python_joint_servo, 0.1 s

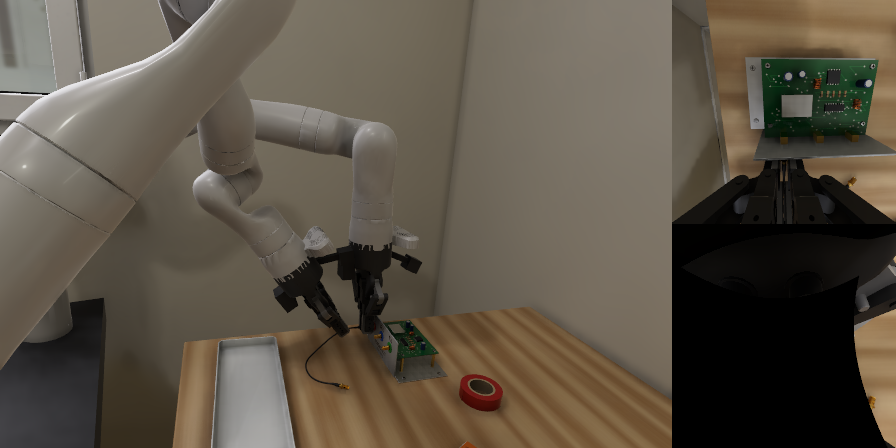R joints 17 42 -40 107 83 55 60, 551 -74 52, 57 -13 -81, -22 -98 0, 1. L joints 38 60 6 39 -8 80 -23, 605 -85 56, -1 -5 -100, -19 -98 5, 7. Camera 236 -654 425, 44 85 -28, 89 -45 5
right.servo_j([0.296, 0.732, -0.695, 1.861, 1.447, 0.959, 1.053])
right.gripper.move(0.001)
left.servo_j([0.657, 1.049, 0.100, 0.681, -0.138, 1.388, -0.395])
left.gripper.move(0.007)

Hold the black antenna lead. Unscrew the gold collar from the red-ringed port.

right.gripper.move(0.000)
left.servo_j([0.570, 0.996, 0.024, 0.819, -0.221, 1.259, -0.309])
left.gripper.move(0.000)
